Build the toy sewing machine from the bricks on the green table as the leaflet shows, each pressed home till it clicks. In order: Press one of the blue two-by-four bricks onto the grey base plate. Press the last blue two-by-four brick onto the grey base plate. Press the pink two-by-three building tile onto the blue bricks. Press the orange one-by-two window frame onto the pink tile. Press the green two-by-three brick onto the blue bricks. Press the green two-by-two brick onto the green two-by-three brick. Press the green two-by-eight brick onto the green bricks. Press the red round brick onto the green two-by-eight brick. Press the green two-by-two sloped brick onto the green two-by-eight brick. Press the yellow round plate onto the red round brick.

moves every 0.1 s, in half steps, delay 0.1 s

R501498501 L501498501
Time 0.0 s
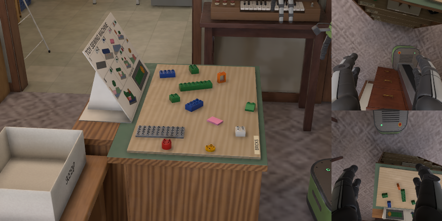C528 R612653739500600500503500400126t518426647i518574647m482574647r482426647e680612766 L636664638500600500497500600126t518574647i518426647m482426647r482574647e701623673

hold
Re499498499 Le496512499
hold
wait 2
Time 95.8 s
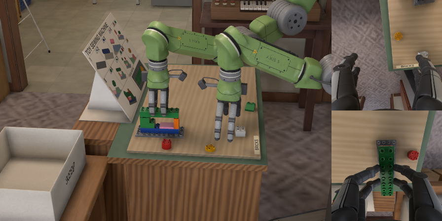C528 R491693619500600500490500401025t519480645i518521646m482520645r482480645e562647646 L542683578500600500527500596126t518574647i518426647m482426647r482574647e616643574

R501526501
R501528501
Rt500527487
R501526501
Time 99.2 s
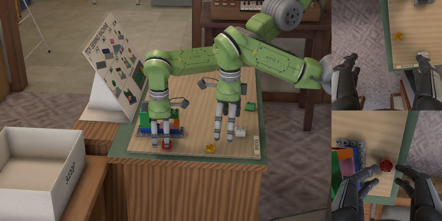C528 R492707597500600500503500400038t519473647i518527647m482527647r482472646e559643634 L542683578500600500527500596126t518574647i518426647m482426647r482574647e616643574

hold
R503498500
hold
Rt500503500i500497500m500497500r500502500
R501500501t500509500i500492500m500492500r500508500
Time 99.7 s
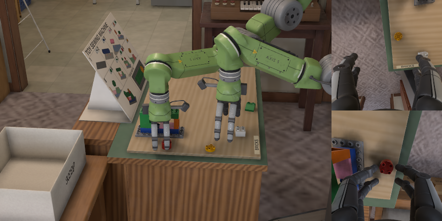C528 R492709597500600500503500400038t519473647i518527647m482527647r482472646e560644634 L542683578500600500527500596126t518574647i518426647m482426647r482574647e616643574

R501502501t500512500i500488500m500488500r500512500
Rt500512500i500488500m500488500r500512500
Rt500506498i500492497m500494498r500506498
Rt500517492i500476489m500482491r500518491
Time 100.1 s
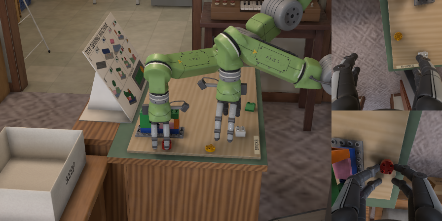C528 R492709597500600500503500400027t519479648i518522648m482517647r482482647e559643634 L542683578500600500527500596126t518574647i518426647m482426647r482574647e616643574

Rt499527485i500461478m500470481r500530482
Rt499530483i500457475m500469480r500530481
Rt500532483i500456474m500475484r500525485
R504496501i500456475m500476485
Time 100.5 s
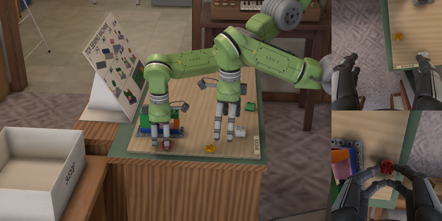C528 R492709597500600500503500400025t518481646i518522646m482505640r482495640e559643634 L542683578500600500527500596126t518574647i518426647m482426647r482574647e616643574

R504484501t500531484
R500468503
R496446507500498500500
R491428519500496500500
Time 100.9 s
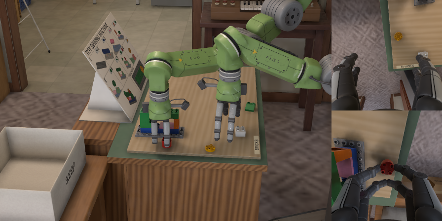C528 R492705597500600500503500400024t518481646i518522646m482505641r482495641e559643635 L542683578500600500527500596126t518574647i518426647m482426647r482574647e616643574

R479420535500496500500
R466422553500494500500
R456432568500494500500
R451446574500494500500
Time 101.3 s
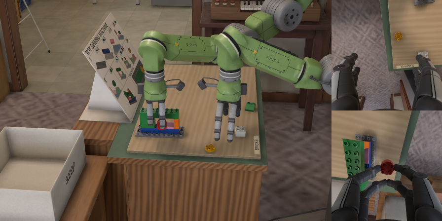C528 R486690605499600500507500400024t518481646i518522646m482505641r482495641e555638639 L542683578500600500527500596126t518574647i518426647m482426647r482574647e616643574

R452462572501496499500
R457476566501496499500
R472496547
R485510526
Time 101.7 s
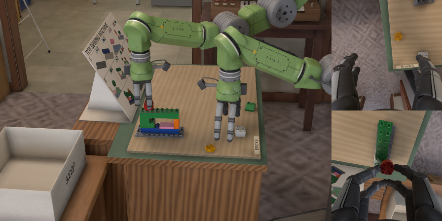C528 R477683617500600500509500400024t518481646i518522646m482505641r482495641e549632643 L542683578500600500527500596126t518574647i518426647m482426647r482574647e616643574

R498510509
R501502501
hold
R503498500
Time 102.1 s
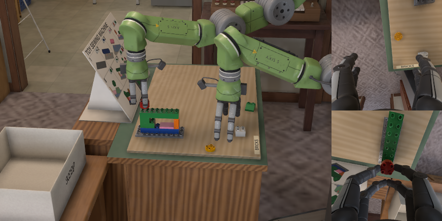C528 R475685621501600500510500400024t518481646i518522646m482505641r482495641e548631645 L542683578500600500527500596126t518574647i518426647m482426647r482574647e616643574

hold
Ri499456475
Ri499456475
R504502501500498500500t501531485i499456475
R504506501500496500500i498456475
R503508503i498456474
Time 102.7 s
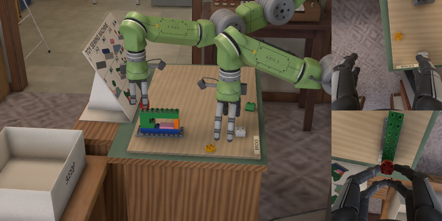C528 R475685621500600500510500401024t518481646i518522646m482505641r482495641e548631645 L542683578500600500527500596126t518574647i518426647m482426647r482574647e616643574

R501508501i498456474
R503506500499498501500i498456474
R503506500i498456475
Ri498456475
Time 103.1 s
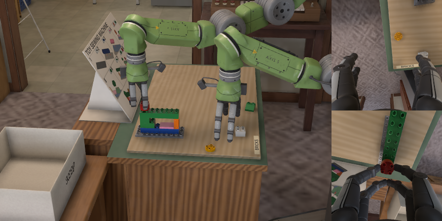C528 R475687621500600500512500401025t519481646i518522646m482505641r482495641e548632645 L542683578500600500527500596126t518574647i518426647m482426647r482574647e616643574

R501500499i498456475
Ri498456474
R504500498i498456474
R506500500i499456474
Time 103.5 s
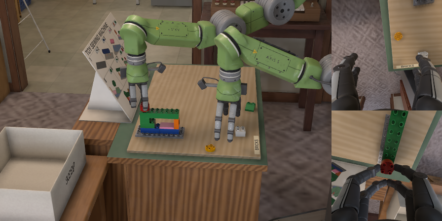C528 R475688620500600500513500401025t519481646i518522646m482505641r482495641e548632645 L542683578500600500527500596126t518574647i518426647m482426647r482574647e616643574

R507500501i499456474
R506500502i499456475
R504500504i499456475
R503500505i499456474
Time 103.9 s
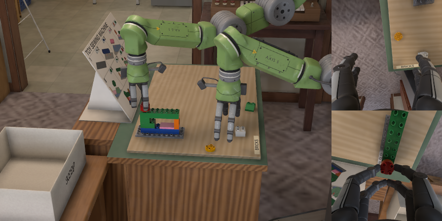C528 R475688620500600499513499401025t519481646i518522646m482505641r482495641e549633645 L542683578500600500527500596126t518574647i518426647m482426647r482574647e616643574

R502500504i499456474
R500500503i499456474
R499502501i499456474
R500504500i499456474
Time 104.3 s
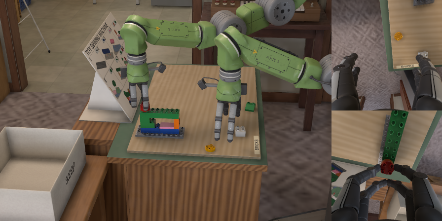C528 R475688621500600499512499401024t519481646i518522646m482505641r482495641e548632645 L542683578500600500527500596126t518574647i518426647m482426647r482574647e616643574

R503506500i499456474
R504512501i499456474
R504520501i499456474
R504524501i499456475
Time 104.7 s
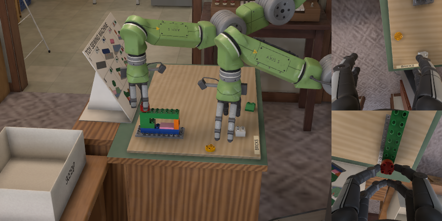C528 R475688620500600499512499401024t519481646i518522646m482505641r482495641e548632645 L542683578500600500527500596126t518574647i518426647m482426647r482574647e616643574

R503524503
R503526503
hold
hold
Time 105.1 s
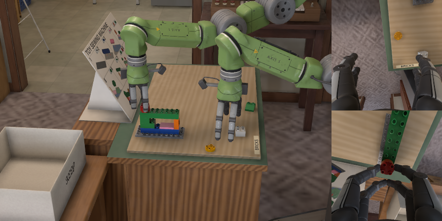C528 R475689620500600499512499401024t519481646i518522646m482505641r482495641e548632645 L543683578500600500527500596126t518574647i518426647m482426647r482574647e616643574

R503512503t499524489i500465484m500481489r500519490
R503500503t500509497i500487496m500493497r500507497
R501498501t500499500i500500501m500501500r500499500
R503498500501500501500t500499500i500501500
